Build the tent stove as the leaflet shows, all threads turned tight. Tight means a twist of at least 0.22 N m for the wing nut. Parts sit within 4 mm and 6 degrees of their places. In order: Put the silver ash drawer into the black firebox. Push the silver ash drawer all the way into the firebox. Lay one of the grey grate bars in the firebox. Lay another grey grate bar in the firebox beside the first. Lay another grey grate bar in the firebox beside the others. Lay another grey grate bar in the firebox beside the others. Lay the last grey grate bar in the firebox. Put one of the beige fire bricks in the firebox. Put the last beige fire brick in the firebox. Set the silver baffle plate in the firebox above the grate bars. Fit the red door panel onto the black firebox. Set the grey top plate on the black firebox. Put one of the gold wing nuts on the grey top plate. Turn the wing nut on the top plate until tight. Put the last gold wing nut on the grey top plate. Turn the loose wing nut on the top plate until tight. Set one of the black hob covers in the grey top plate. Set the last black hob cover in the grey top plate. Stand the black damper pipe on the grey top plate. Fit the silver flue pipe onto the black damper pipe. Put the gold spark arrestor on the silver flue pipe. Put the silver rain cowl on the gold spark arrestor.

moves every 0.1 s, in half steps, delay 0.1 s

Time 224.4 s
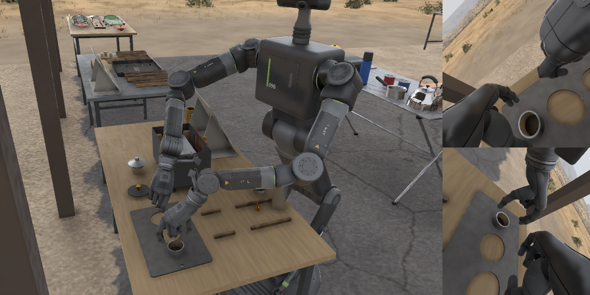C528 R452706519478597497507498400023t516520607i517573608m506544574r490540566l479539560e462621613 L467708486500600500592500539072t515496625i524410626m506410625r490460566l479461560e568648499

R506534496502462507500
R506532496502464507500 L502496501
R508532497502466507500
R506522500500476504500
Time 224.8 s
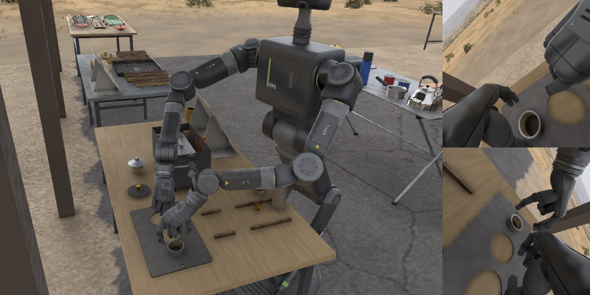C528 R453713517475596492531500405023t516520607i517573608m506544574r490540566l479539560e464620607 L468708486500600500592500539072t515496625i524410626m506410625r490460566l479461560e568648499

R506508502499488502500
hold
hold
hold
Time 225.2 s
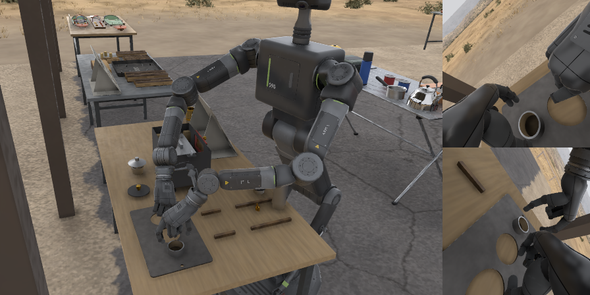C528 R454715517475596489539500408023t516520607i517573608m506544574r490540566l479539560e466626608 L468707486500600500592500539072t515496625i524410626m506410625r490460566l479461560e568648499

hold
hold
R503496499 L501498498
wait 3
R503512503 L503510503
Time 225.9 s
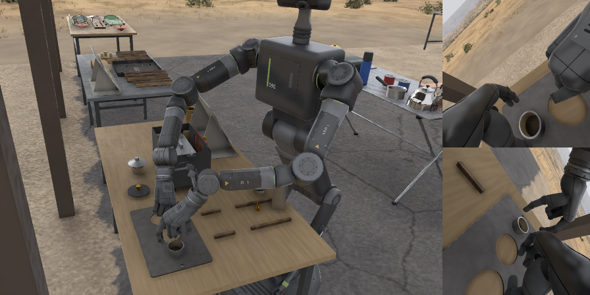C528 R454715517475596490539500408023t516520607i517573608m506544574r490540566l479539560e466626608 L467708486500600500592500539072t515496625i524410626m506410625r490460566l479461560e568648499

R502524505 L505524504
R503538508 L506536507
R502536505 L505538504
R503538503 L503536503
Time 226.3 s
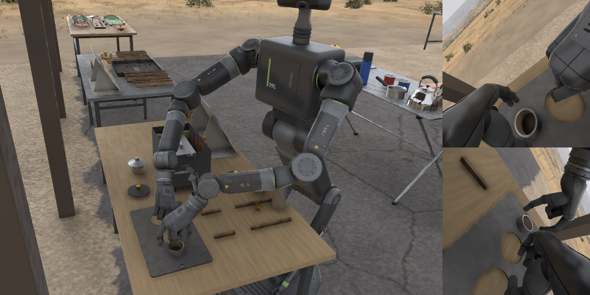C528 R454720518475596490539500408023t516520607i517573608m506544574r490540566l479539560e468629607 L468713486500600500592500539072t515496625i524410626m506410625r490460566l479461560e568649500

R502532501 L502532501
R502528501 L502528501500500500500
R502524501 L502524501
L502514501
